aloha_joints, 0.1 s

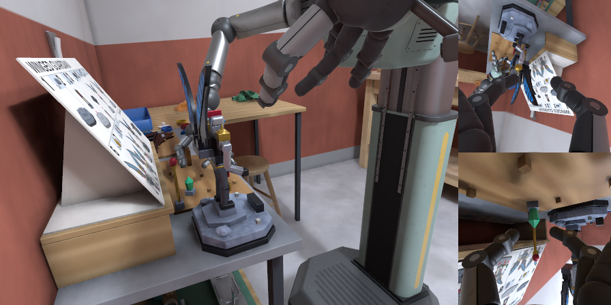R joints 84 48 -123 105 0 -4 -13, 578 -67 67, 42 70 -58, -86 52 0, 42, tips 0 -31 145, 23 103 129, 0 29 146, -23 102 129. L joints 124 77 -115 96 -65 37 -37, 547 370 303, 26 -61 -75, 92 40 -1, 44, tips 0 32 145, 23 -103 129, 0 -30 147, -23 -102 129. Torso joints 749. Base. Camera 706 629 345, -29 -89 -34, -94 34 -8
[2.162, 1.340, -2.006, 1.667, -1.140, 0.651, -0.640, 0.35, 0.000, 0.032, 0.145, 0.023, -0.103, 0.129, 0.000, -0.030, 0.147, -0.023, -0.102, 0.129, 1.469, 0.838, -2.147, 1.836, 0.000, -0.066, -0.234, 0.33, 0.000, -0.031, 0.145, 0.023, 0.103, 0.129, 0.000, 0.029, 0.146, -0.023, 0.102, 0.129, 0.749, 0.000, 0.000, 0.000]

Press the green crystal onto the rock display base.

[2.162, 1.340, -2.006, 1.667, -1.140, 0.651, -0.640, 0.35, 0.000, 0.032, 0.145, 0.023, -0.103, 0.129, 0.000, -0.029, 0.146, -0.023, -0.102, 0.130, 1.447, 0.801, -2.137, 1.798, 0.008, -0.069, -0.228, 0.29, 0.000, -0.030, 0.145, 0.023, 0.103, 0.130, 0.000, 0.029, 0.147, -0.023, 0.103, 0.129, 0.749, 0.000, 0.000, 0.000]
